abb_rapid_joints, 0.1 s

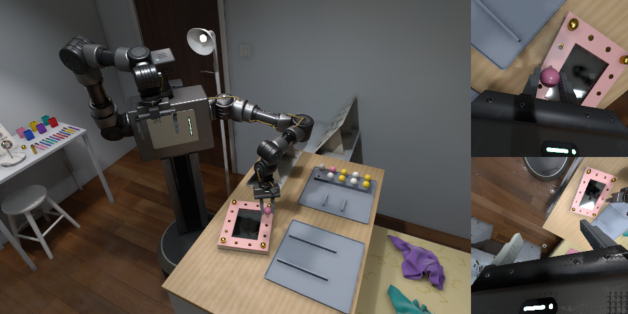R joints 163 4 -121 98 -52 69 -172, 384 -51 552, 0 0 -100, 0 100 0, 110. L joints 76 55 -82 121 -80 -22 -39, 484 325 118, 28 -6 -96, -21 -98 0, 33. Torso joints 725. Base. Camera 1365 -6 1100, -79 18 -59, 27 96 -6
T_ROB_R: MoveAbsJ [163.4,4.2,-120.7,98.0,-52.3,69.1,-172.4], vmax, fine, tool0;
T_ROB_R: g_MoveTo 110.0;
T_ROB_L: MoveAbsJ [75.6,55.3,-82.2,121.1,-80.1,-22.5,-39.5], vmax, fine, tool0;
T_ROB_L: g_MoveTo 33.3;
Set_torso [725.4];
Set_base [0.0,0.0,0.0];

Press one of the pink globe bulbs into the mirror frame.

T_ROB_R: MoveAbsJ [163.3,4.2,-120.5,98.2,-52.3,69.0,-172.2], vmax, fine, tool0;
T_ROB_L: MoveAbsJ [76.7,54.2,-83.9,120.4,-79.1,-22.5,-39.3], vmax, fine, tool0;
T_ROB_L: g_MoveTo 23.0;
